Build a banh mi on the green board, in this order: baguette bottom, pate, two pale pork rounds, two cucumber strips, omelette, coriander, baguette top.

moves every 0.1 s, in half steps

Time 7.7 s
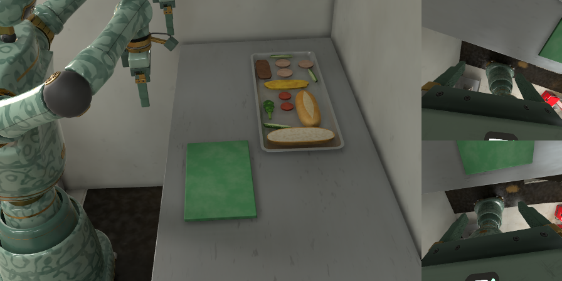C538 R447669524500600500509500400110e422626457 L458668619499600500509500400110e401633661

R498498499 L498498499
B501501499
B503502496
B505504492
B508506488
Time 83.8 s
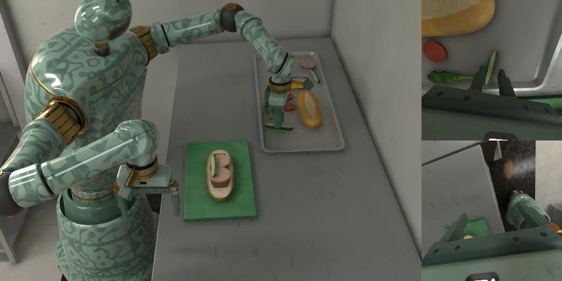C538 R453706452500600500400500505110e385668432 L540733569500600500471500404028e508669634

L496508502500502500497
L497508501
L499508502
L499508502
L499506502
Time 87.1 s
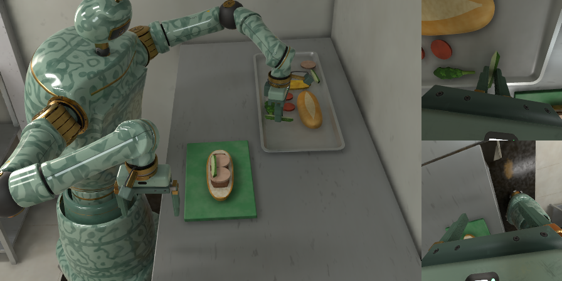C538 R453706452500600500400500505110e385668432 L540727569500600500471500404014e507667634

L500484500
hold
hold
hold
L492492490500502500500
L482482480501504498500
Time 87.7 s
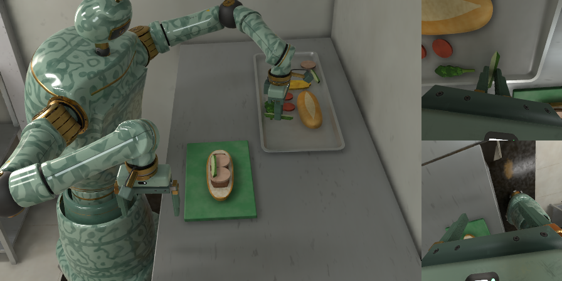C538 R453706452500600500400500505110e385668432 L539725568500600500470500405014e507666634

L470474464501512498500
L460472453500522500500
L453474439500536500500
L444476429500550500500
L438484424500558500500
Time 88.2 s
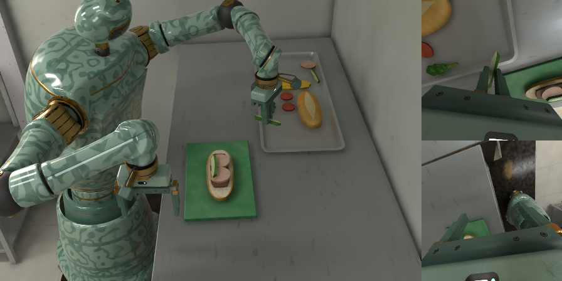C538 R453706452500600500400500505110e385668432 L527719553500600501443501418014e507662624

L436490420499560502500
L436494420499562502500
L436498420500562500500
L438498421498560499500
L436500420498560499500
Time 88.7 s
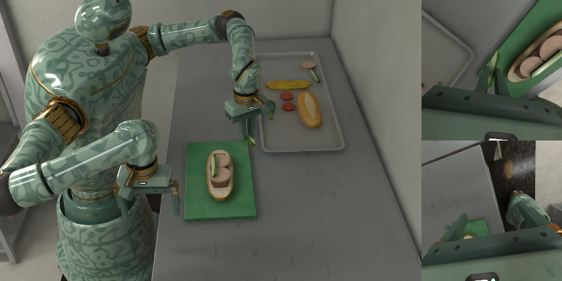C538 R453706452500600500400500505110e385668432 L511718532500600500408500461014e506664607

L437502423500558500500
L439504426500554500500
L447504436500540500500
L457504447498526499500
L468506460498514499500
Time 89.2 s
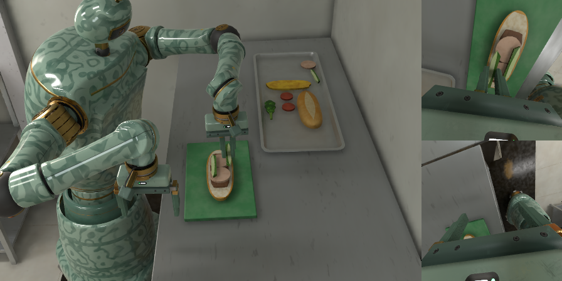C538 R453706452500600500400500505110e385668432 L497720515500600500400500497014e501667589

L475504471
L488502486
L496500495
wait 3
L499498502
hold
L501498503
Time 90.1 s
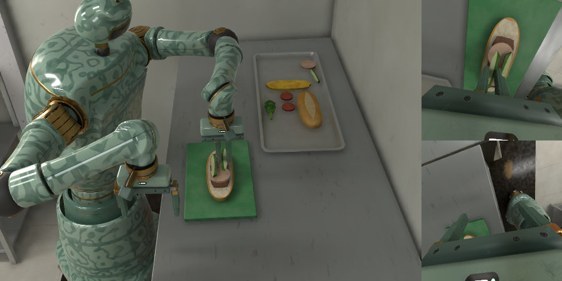C538 R453706452500600500400500505110e385668432 L495720512500600500400500498014e499668585

hold
hold
hold
L497510501
L497522501
L498524499
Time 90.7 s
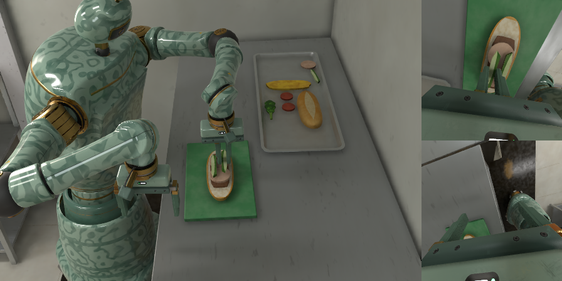C538 R453706452500600500400500505110e385668432 L495722512501600500400501498014e500669585

L498520499501498503500
L498512499
L499506502500500500508
hold
hold
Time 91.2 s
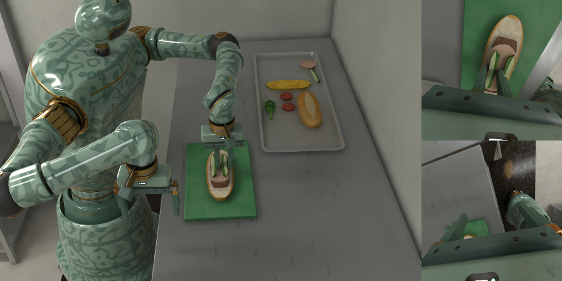C538 R453706452500600500400500505110e385668432 L495726512500600500400500498022e500671585

hold
L501478503
L506460513
L521454543500496500500
L538466576500490500540
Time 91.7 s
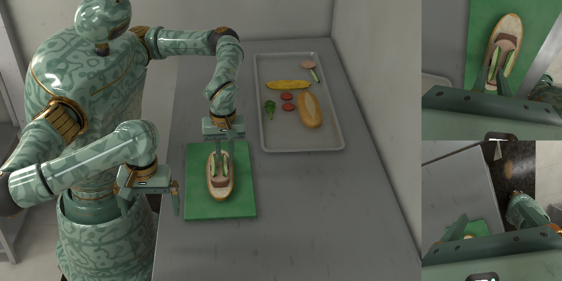C538 R453706452500600500400500505110e385668432 L497720516500600500400500497022e501667589

L552478603500478500540
L559490616500466500540
L558498621500456500526
L560504622502452501500
L560506622502448501500
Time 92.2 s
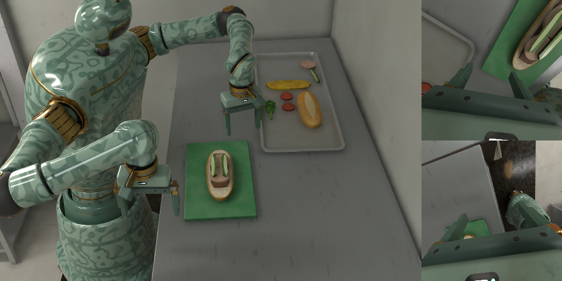C538 R453706452500600500400500505110e385668432 L512717544500600499406500467080e507663618

L560506622502446501500
L561506625500446500500
L561506625500446500500
L560506622502446501500
L560506622502446501500
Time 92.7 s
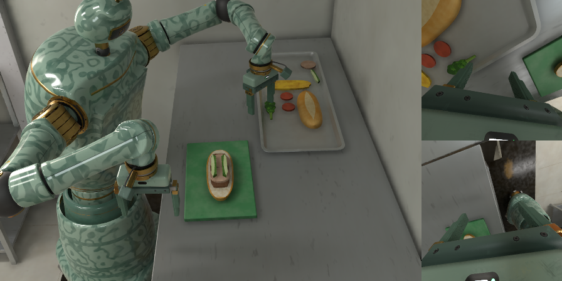C538 R453706452500600500400500505110e385668432 L527719576500600499432500427080e504664645

L560506622502446501500
L560506622502448501500
L561506620501448498500
L560508622501448498500
L558510621500450500500
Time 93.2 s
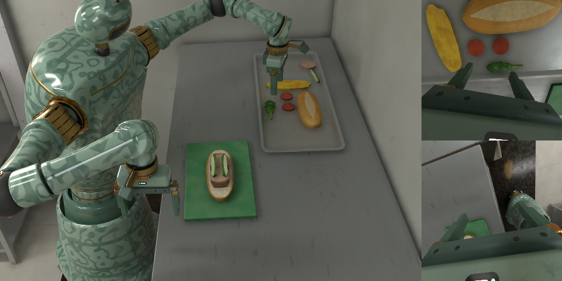C538 R453706452500600500400500505110e385668432 L543721607500600499473499404080e496668663

L558516618502456501500
L553526606503468499500
L544534589503478499500
L527540556
L514538527501496498500
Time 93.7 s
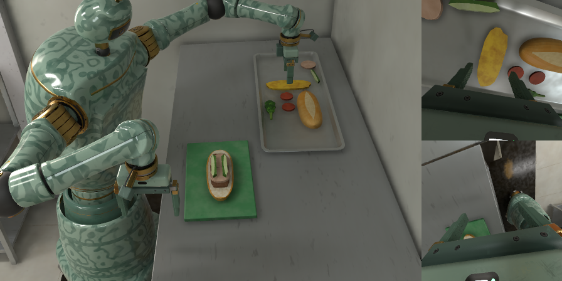C538 R453706452500600500400500505110e385668432 L556728631499600500499500400080e493673669

L505524508
hold
hold
hold
hold
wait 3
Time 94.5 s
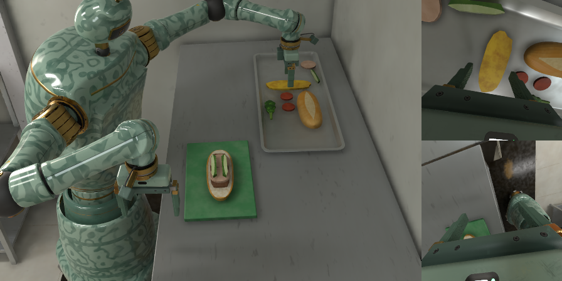C538 R453706452500600500400500505110e385668432 L556731632500600500499500400080e493674669

L498500499500502500487
L499504497
L499508497500504500500
L498508499
L497508498498504499500
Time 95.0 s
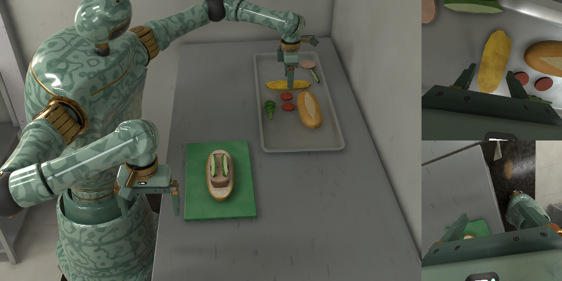C538 R453706452500600500400500505110e385668432 L556733632500600500497500400067e494675669

L497506498
L498508499500502500500
L498510499
L500510500
L500506500
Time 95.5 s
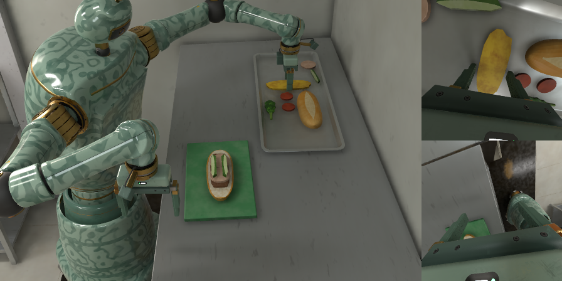C538 R453706452500600500400500505110e385668432 L556735631500600500496500400067e494676669

L500506500
L498506499
L497506501
L499506502
L499506502
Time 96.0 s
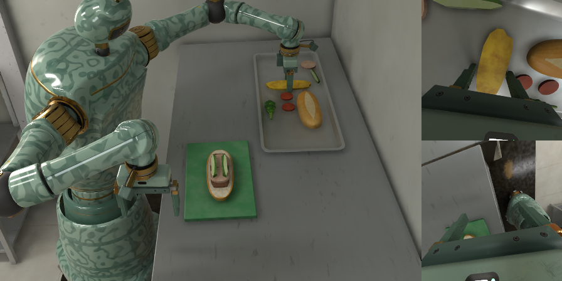C538 R453706452500600500400500505110e385668432 L556737631500600500496500400067e494677669

L500498500
hold
hold
hold
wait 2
L499500502500500500460
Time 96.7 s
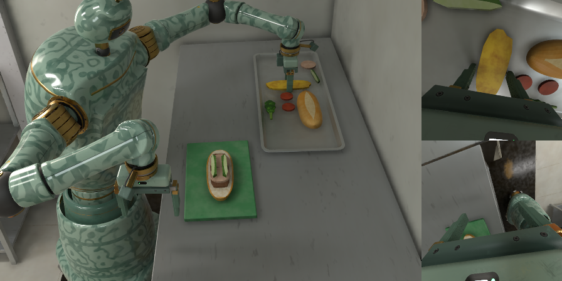C538 R453706452500600500400500505110e385668432 L556737631500600500496500400067e494677669

hold
hold
hold
L498498499
L498490499
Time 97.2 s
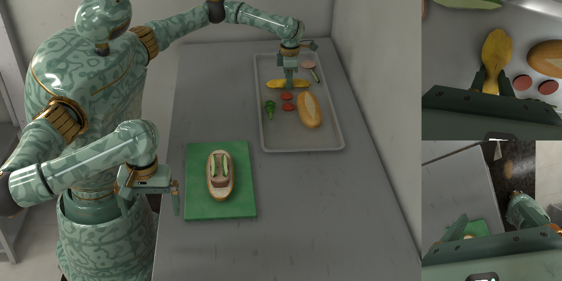C538 R453706452500600500400500505110e385668432 L556737631500600500496500400027e494677669

L500478500
L500462500
L498450499
L498446499
L499452502
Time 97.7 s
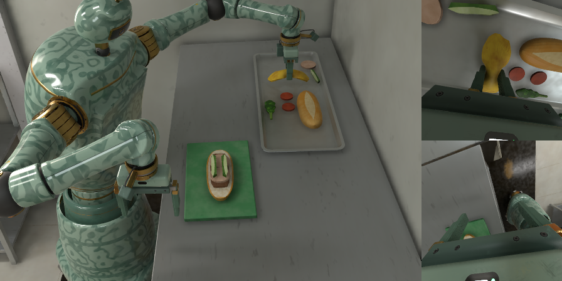C538 R453706452500600500400500505110e385668432 L556726631500600500496500400027e493673669

L499470502
hold
hold
hold
hold
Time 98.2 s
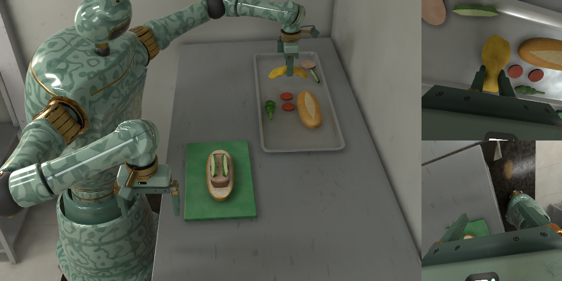C538 R453706452500600500400500505110e385668432 L556724631500600500496500400027e493672669

hold
hold
hold
L494488490
L487476478500502500500
L479466462500506500500
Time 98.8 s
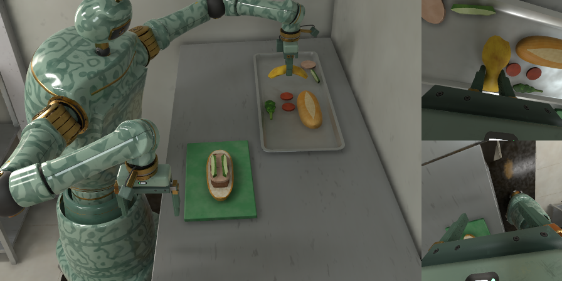C538 R453706452500600500400500505110e385668432 L555722629500600500495500400027e494671668

L469462447500512500500
L460464427500520500500
L451468410500530500500
L445476397500538500500
L442482391500544500500
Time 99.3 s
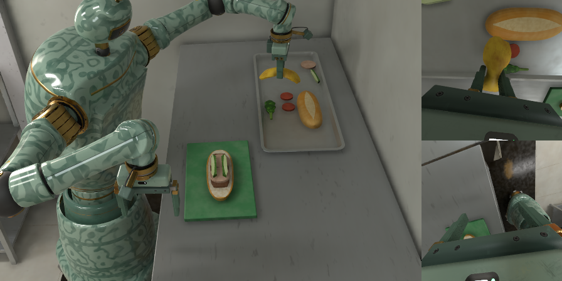C538 R453706452500600500400500505110e385668432 L544713610501600501474501403027e496666664

L440490390499546502500
L438494389499546502500
L438496389498548499500
L438496389498548499500
L439496387499548502500
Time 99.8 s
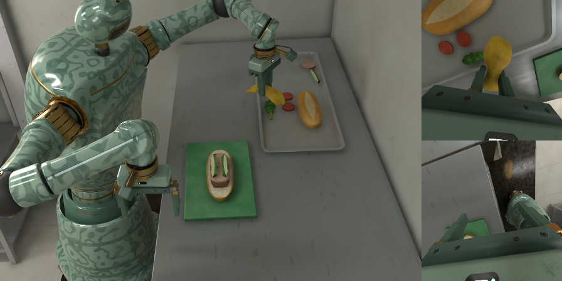C538 R453706452500600500400500505110e385668432 L529712581501600500436501423027e503663649

L439498387499546502500
L438498389499546502500
L439496391500548500500
L438496389498548499500
L439496387498546499500
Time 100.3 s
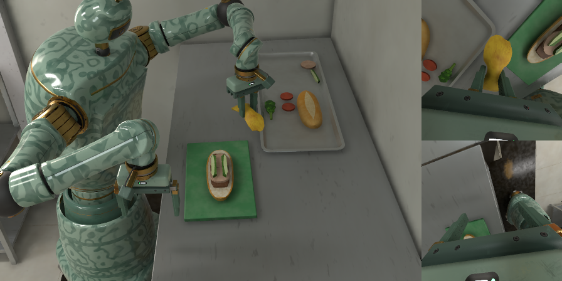C538 R453706452500600500400500505110e385668432 L513712552500600501410501456027e507661624

L438498389497546501500
L439500391499544502500
L443502396500538500500
L448502404498532499500
L456502418498522499500
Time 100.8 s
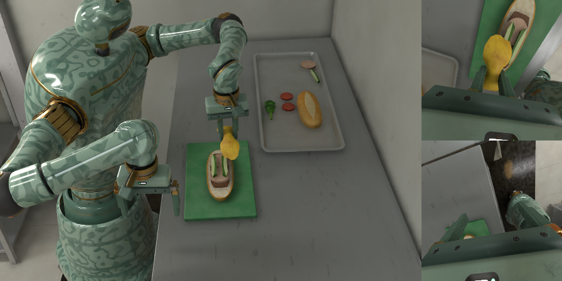C538 R453706452500600500400500505110e385668432 L498712524500600501400500492027e503662596

L465504435498512499500
L475504452498506499500
L484504467
L493500484
hold
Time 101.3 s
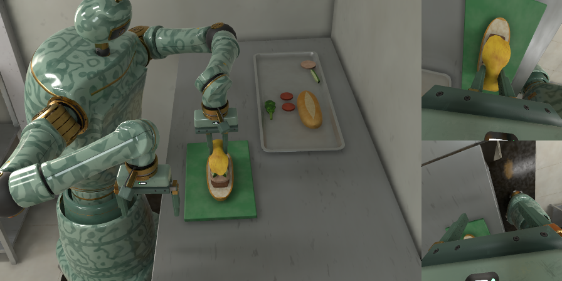C538 R453706452500600500400500505110e385668432 L491713512500600500400500498027e498664584

L500498500
hold
hold
hold
L499510502
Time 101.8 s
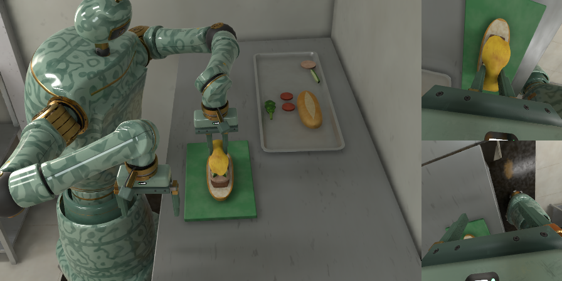C538 R453706452500600500400500505110e385668432 L491713512500600500400500498027e498664584

L499522502
L501532503
L502534501
L500528500
L497520501
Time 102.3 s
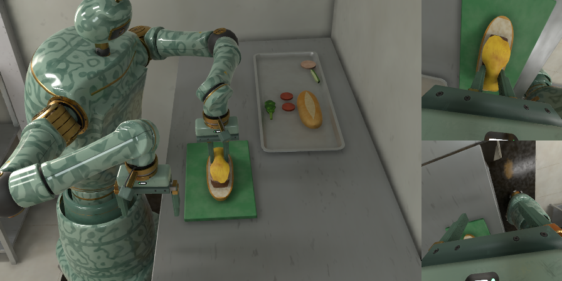C538 R453706452500600500400500505110e385668432 L492721512500600500400500498027e499668585

L499512502
L499506502500498500535
hold
hold
hold
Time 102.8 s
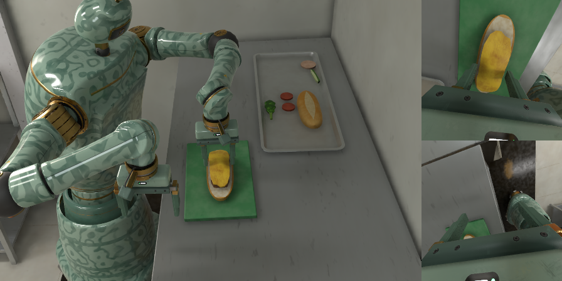C538 R453706452500600500400500505110e385668432 L491723512500600500400500497062e499669585

hold
hold
hold
hold
L501480503
L504462509
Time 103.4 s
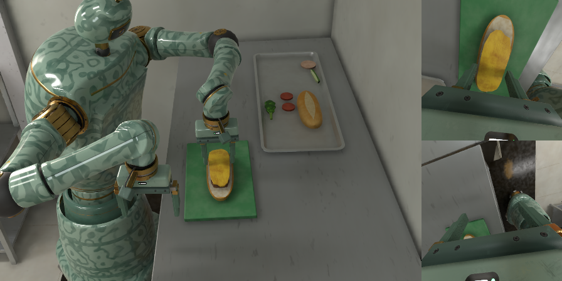C538 R453706452500600500400500505110e385668432 L492720512500600500400500497062e499669585

L518458536
L532468563500502500489
L545482585
L547494593500502500500
L548502599500502500500
